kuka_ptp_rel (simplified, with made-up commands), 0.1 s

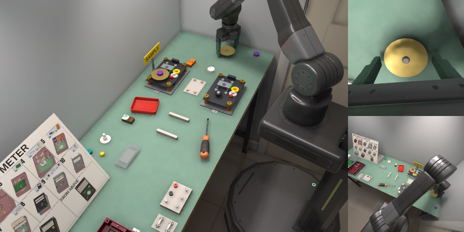R joints 22 57 80 0 43 0, 538 -263 29, 0 0 -100, -37 -93 0, 94. Torso joints 492. Base. Camera -84 889 947, 45 -51 -73, -79 -61 -5

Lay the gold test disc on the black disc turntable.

GRIP(89.6)
